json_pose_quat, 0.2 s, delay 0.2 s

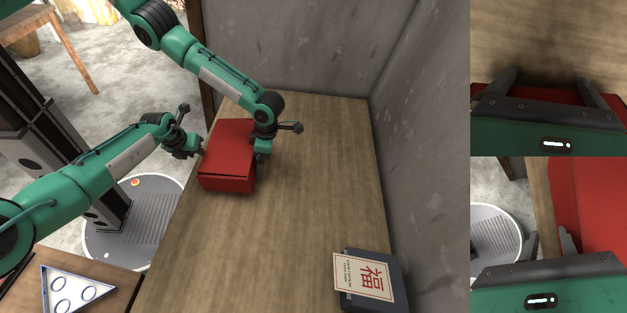R 420 -23 44, 27 33 -90, 96 -17 23, 36. L 634 -26 25, -1 -6 -100, -16 -98 6, 110. Base. Camera 596 -500 633, -7 62 -78, 100 7 -3
{"right": {"position": [0.420, -0.023, 0.044], "rotation": [0.036, -0.733, -0.644, -0.215], "gripper": 0.036}, "left": {"position": [0.634, -0.026, 0.025], "rotation": [0.031, 0.996, -0.081, -0.001], "gripper": 0.110}, "base": [0.000, 0.000, 0.000]}

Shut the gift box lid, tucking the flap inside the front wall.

{"right": {"position": [0.426, -0.022, 0.045], "rotation": [0.034, -0.730, -0.645, -0.223], "gripper": 0.040}, "left": {"position": [0.624, -0.027, 0.015], "rotation": [0.008, 0.997, -0.082, 0.002]}}
